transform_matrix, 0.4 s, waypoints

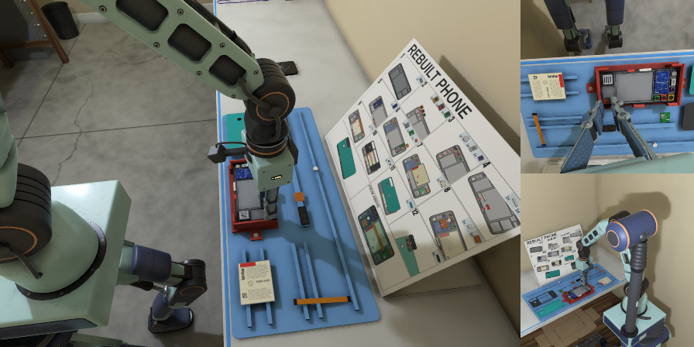R 405 76 50, 0 -1 -100, -21 98 0, 17. Camera 369 -263 578, 4 63 -78, 99 -11 -3
matrix: -0.978 -0.208 -0.002 0.405 -0.208 0.978 -0.005 0.076 0.003 -0.005 -1.000 0.050; gripper: 0.017

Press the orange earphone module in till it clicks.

matrix: -0.979 -0.206 -0.002 0.396 -0.206 0.979 -0.009 0.102 0.004 -0.008 -1.000 0.050; gripper: 0.067
